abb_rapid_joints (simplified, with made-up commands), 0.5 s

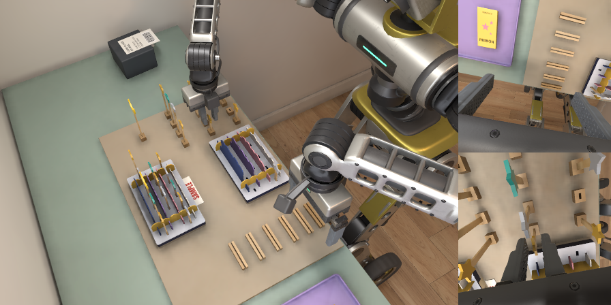R joints 108 51 -118 110 -84 73 -34, 417 -224 75, 0 0 -100, -100 1 0, 20. L joints 118 50 -102 109 -70 93 -124, 404 207 221, 0 0 -100, -2 -100 0, 110. Torso joints 379. Base. Camera 684 481 920, -24 -55 -80, -88 47 -6
T_ROB_R: MoveAbsJ [107.9,50.8,-118.2,110.3,-84.1,72.8,-33.8], v10, fine, tool0;
T_ROB_R: g_MoveTo 20.1;
T_ROB_L: MoveAbsJ [117.9,50.4,-102.0,109.0,-70.3,93.4,-123.6], v10, fine, tool0;
T_ROB_L: g_MoveTo 109.9;
Set_torso [378.9];
Set_base [0.0,0.0,0.0];

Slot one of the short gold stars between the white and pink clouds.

T_ROB_R: MoveAbsJ [108.7,51.0,-117.7,110.5,-83.4,73.7,-33.9], v10, fine, tool0;
T_ROB_R: g_MoveTo 0.1;
